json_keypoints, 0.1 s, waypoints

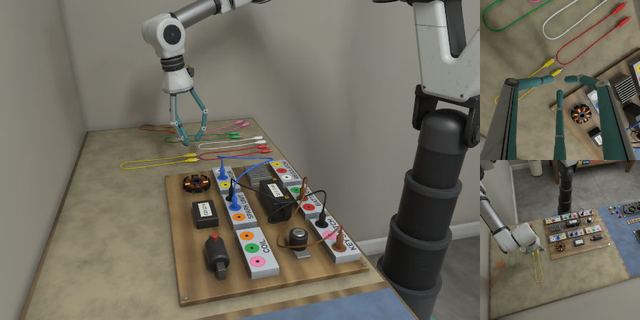R 398 -505 69, -14 5 -99, -15 99 7, 28, tips 0 -22 199, 15 9 199, -20 11 200. Base. Camera 785 384 474, -48 -76 -44, -85 53 0
{"arm": {"points": [414.3, -511.2, 187.3, 401.3, -528.6, 66.9, 394.2, -480.8, 70.5], "thumb": [0.0, -21.8, 199.1], "index": [15.2, 8.8, 199.0], "middle": [-19.7, 10.8, 199.8]}, "base": [0.0, 0.0, 0.000]}

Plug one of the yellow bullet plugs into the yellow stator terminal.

{"arm": {"points": [412.9, -520.9, 159.8, 400.4, -538.5, 39.3, 393.6, -490.7, 42.8], "thumb": [0.0, -21.7, 198.6], "index": [15.2, 8.7, 199.1], "middle": [-19.5, 10.1, 198.8]}, "base": [0.1, -0.6, 0.000]}
